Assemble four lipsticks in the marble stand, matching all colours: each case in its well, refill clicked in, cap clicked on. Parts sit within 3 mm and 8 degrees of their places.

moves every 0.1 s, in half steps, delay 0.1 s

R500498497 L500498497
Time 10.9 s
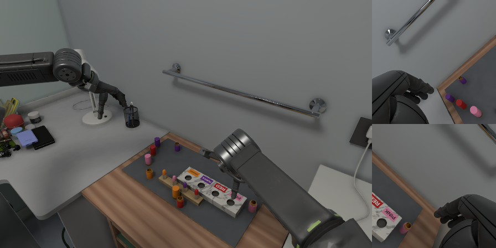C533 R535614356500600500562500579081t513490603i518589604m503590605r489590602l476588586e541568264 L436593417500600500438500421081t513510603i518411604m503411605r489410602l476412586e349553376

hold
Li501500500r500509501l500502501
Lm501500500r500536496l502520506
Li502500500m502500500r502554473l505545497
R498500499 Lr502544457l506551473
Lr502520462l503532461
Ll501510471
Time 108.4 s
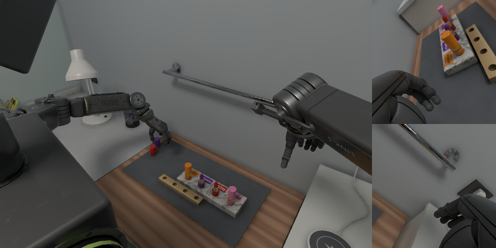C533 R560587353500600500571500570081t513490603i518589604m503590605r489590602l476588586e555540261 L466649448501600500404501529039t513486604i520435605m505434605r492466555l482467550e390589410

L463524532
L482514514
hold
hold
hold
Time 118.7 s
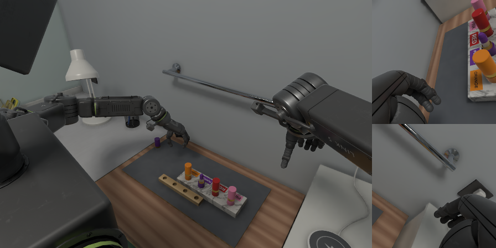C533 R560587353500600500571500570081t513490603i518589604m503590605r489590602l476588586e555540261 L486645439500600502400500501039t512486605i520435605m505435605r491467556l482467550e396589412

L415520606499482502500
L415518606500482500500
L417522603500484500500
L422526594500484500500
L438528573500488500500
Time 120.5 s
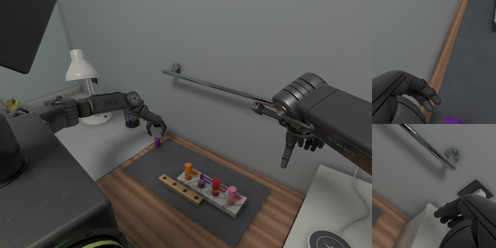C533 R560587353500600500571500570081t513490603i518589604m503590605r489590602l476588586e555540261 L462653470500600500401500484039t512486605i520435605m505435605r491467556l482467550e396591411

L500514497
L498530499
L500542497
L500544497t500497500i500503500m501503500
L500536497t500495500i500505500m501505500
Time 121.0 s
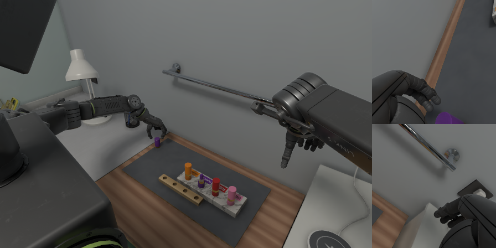C533 R560587353500600500571500570081t513490603i518589604m503590605r489590602l476588586e555540261 L462658470500600500401500484039t512486605i520435605m505435605r491467556l482467550e398593410

L500526497t500495500i500505500m500505500
L500514497t500495500i500506500m500505500
Lt500496500i500506500m500505500
Lt500496500i500506500m500505500
Lt500495500i500506500m500505500
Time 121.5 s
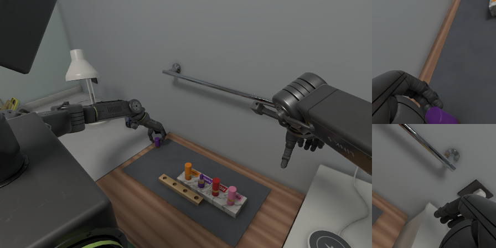C533 R560587353500600500571500570081t513490603i518589604m503590605r489590602l476588586e555540261 L462663470500600500401500484023t513480605i520444606m505444605r491467556l482467550e401596410

Lt500500499i500506500m500501500
Lt500496499i499502499m500502499
Lt501490497i499503498m500504498r500500498l500500499
Lt501486497i499503498m500505498l500500498
L501490496t501488497r500500497
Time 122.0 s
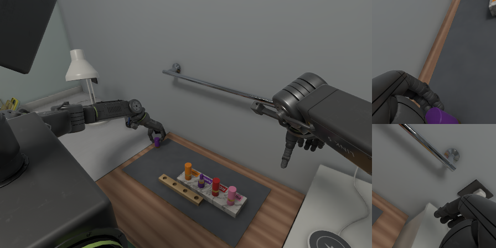C533 R560587353500600500571500570081t513490603i518589604m503590605r489590602l476588586e555540261 L462663470500600500401500484020t513479604i520446605m505445605r491467555l482467549e401596410

L503478492t501489498i499505499l501500498
L515464474i499506499r500500498l501499498
L535454449m499506498r500500498e464472505
L552450424t501489497r500500498l500500498e461466505
L564450405t501487497i499506498r500500498l500500498
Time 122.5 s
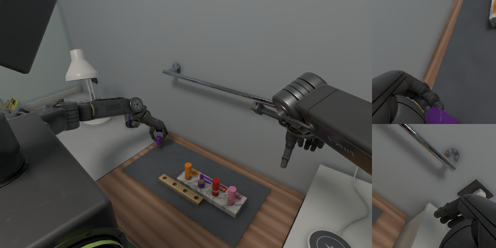C533 R560587353500600500571500570081t513490603i518589604m503590605r489590602l476588586e555540261 L465657466500600500401500484020t513478604i520446606m505445605r492467552l482466546e397593410

L570452397t501485496i499507498m500507498r500500498
L574454393r500499498l500500498
L574454393m500507497r500499498l500499498
L575454394
L574456393
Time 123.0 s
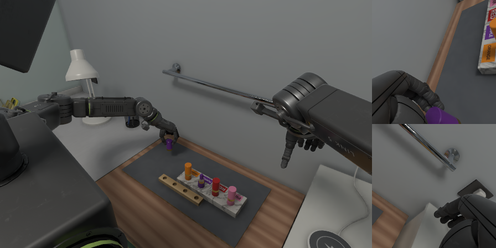C533 R560587353500600500571500570081t513490603i518589604m503590605r489590602l476588586e555540261 L480648445500600500401500484019t513478604i520446605m505445605r492466548l482466543e392588411

L574456395
L574456395r500499499
L574454395e549500508
L575456394e559500508
L574460393
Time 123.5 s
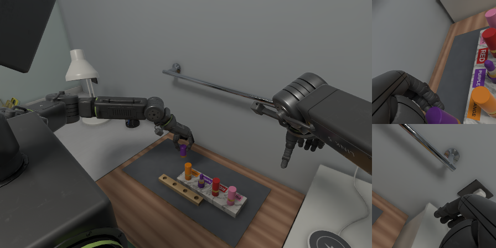C533 R560587353500600500571500570081t513490603i518589604m503590605r489590602l476588586e555540261 L496639424500600500401500484019t513478604i520446605m505445605r492465547l482465543e398587412

L572472394
L571490399
L558510416
L539524444
L519526469
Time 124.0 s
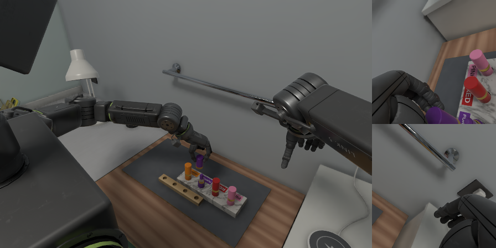C533 R560587353500600500571500570081t513490603i518589604m503590605r489590602l476588586e555540261 L510636404500600500401500484019t513478604i520446605m505445605r492465547l482465543e412590412

L505518486
hold
hold
hold
Lt500485496i499508498r500499499
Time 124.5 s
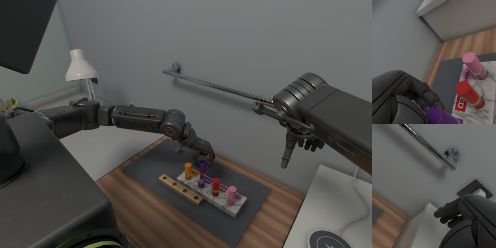C533 R560587353500600500571500570081t513490603i518589604m503590605r489590602l476588586e555540261 L512639402500600500401500484019t513478604i520446605m505445605r492465547l482465543e414593411

L498500499
hold
hold
L497500500
hold
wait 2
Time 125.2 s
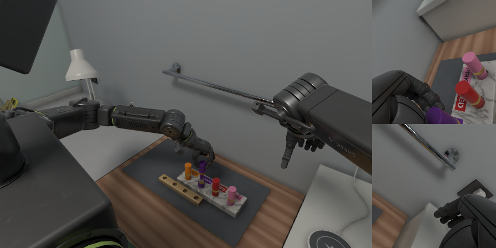C533 R560587353500600500571500570081t513490603i518589604m503590605r489590602l476588586e555540261 L512640402500600500401500484019t512478604i520447606m505445605r492464547l482465543e414593411

L497504498
L494510498498500499500
L494522498
L496534499
L497538498
L498538499
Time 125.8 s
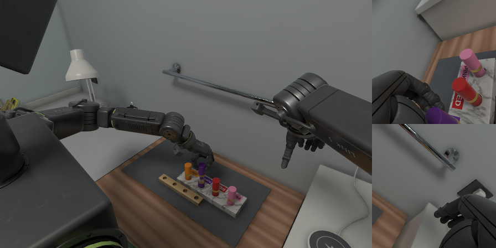C533 R560587353500600500571500570081t513490603i518589604m503590605r489590602l476588586e555540261 L511643402500600499401500484019t512478604i520447606m505445605r492464547l482465543e414594411

L497534498
L498530499
L498522499
L498516499
hold
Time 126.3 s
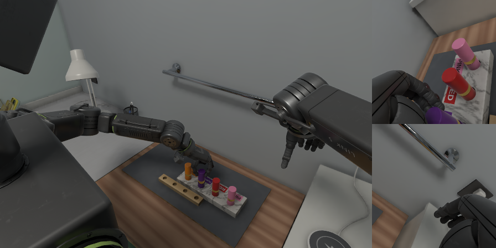C533 R560587353500600500571500570081t513490603i518589604m503590605r489590602l476588586e555540261 L511650402500600499401500484019t512478604i520447606m505445605r492464547l482465543e414597409

L498504499
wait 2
L498498499t501492498i499504499m500503499
Lt501500500i500500501m500501500
Lt500501500i500499500m500499500
L498498499t500501500i500499500m500498500
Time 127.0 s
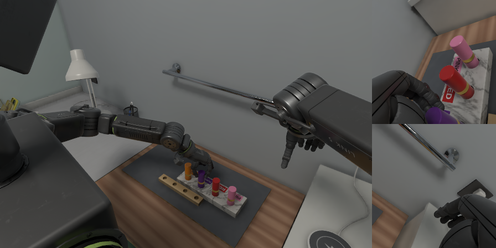C533 R560587353500600500571500570081t513490603i518589604m503590605r489590602l476588586e555540261 L511651402500600499401500484020t512479604i520446606m505445605r492464547l482465543e414598409

Lt500501500i500498499m500498500
Lt500502500i500497500m500497500
Lt500508500i500490500m500492500r500501503l500500502
Lt500507500l500501502
Lt500504500r500502506l500502505
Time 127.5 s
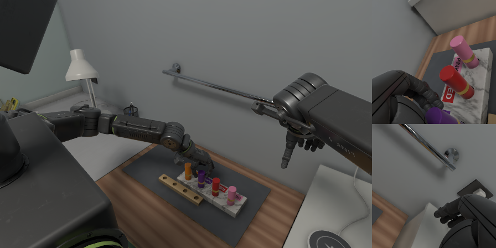C533 R560587353500600500571500570081t513490603i518589604m503590605r489590602l476588586e555540261 L511651402500600499401500484029t512482605i521441606m505440605r492464547l482465543e414598409

Lr500501503l500501503
Lt501500500
L498490499r500500502l501500501
L498478499r500501502
L498464499r500500502l500500501
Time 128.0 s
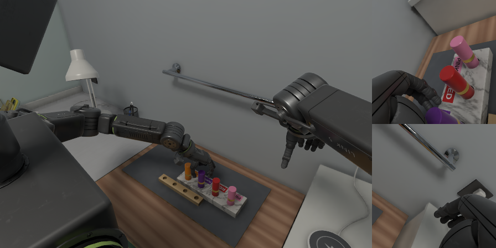C533 R560587353500600500571500570081t513490603i518589604m503590605r489590602l476588586e555540261 L511651402500600499401500484039t513487605i521435606m505435605r492466552l482467547e414598409

L498458499r500500502l500500501e501478508
L492462504t500494500i499508500m501506500l500500502e495478509
L480472512t500488500i499513500m501511500e484476511
L459482529t500488500i500514500m500512500e463480509
L435490551502500501500t500489500i500508499
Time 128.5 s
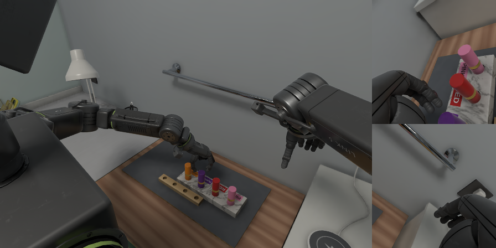C533 R560587353500600500571500570081t513490603i518589604m503590605r489590602l476588586e555540261 L509644403500600499401500484023t513479605i520444606m506443606r492466555l482467550e411593411

L431498556t500496500i500504499m500506500
L446508544t500496500
L468510525t500497499i500503500m500503499
L485508509t500498500i500501500m500501500
hold
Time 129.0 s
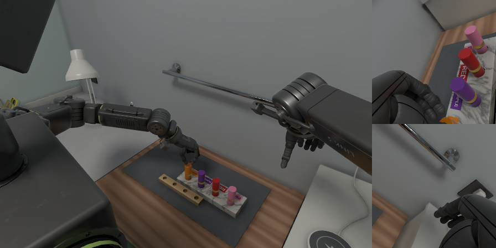C533 R560587353500600500571500570081t513490603i518589604m503590605r489590602l476588586e555540261 L499644411500600500401500484008t513471605i520451605m505451605r492466555l482467550e402591412

L498500499i500499500
Lt500495500i500505500m500505500
Li500505500m500506500
Lt500494500i500506500m500506500
Lt500497499i499502499m500502499
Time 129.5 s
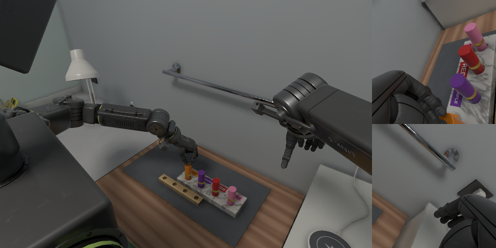C533 R560587353500600500571500570081t513490603i518589604m503590605r489590602l476588586e555540261 L499645412500600500401500484000t513467605i520455606m505454606r492466555l482467550e401591412

L498506499t500492497i499504498m499504498r500500499l500500499
L498520499t501486495i498507498m499507497r500500497l500500498
L497530500t501488496i499506498m499506497l501500498
L497530500t500496499i500503499m500502499l501500498
L494532501t501494498i499503499m500502499r500500498l501500498
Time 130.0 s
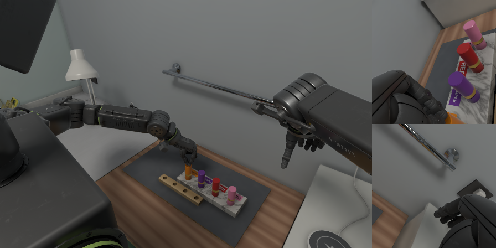C533 R560587353500600500571500570081t513490603i518589604m503590605r489590602l476588586e555540261 L499646412500600500401500484000t513463604i520458605m505458605r492466553l482467548e401592411

Lt501489496i498506498m500505498r500500498l500500498
Lt501486494i498507497m500506497r500500498l500500498
L496530502500500503500r500500498l500500498
Lr500500498
L496530499l500499498
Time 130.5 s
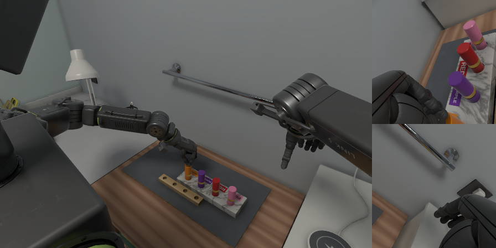C533 R560587352500600500571500570081t513490603i518589604m503590605r489590602l476588586e555540261 L499646412501600500401501484000t513463604i520458605m505459605r492467550l482467545e402592411

hold
L496526499r499499499
L497504500
L498482499
L505472494
L516466482m499506497r500499499l500499499
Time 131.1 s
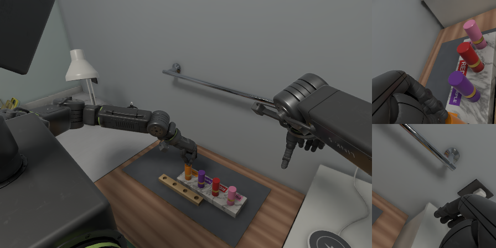C533 R561587353500600500571500570081t513490603i518589604m503590605r489590602l476588586e555540261 L499646412500600500401500484000t513462604i520458605m505459605r491466548l482466543e402592411

L543474458
L566486438r500499499e572512498
L565500442r500499499
L548510458
L524516478r500499500
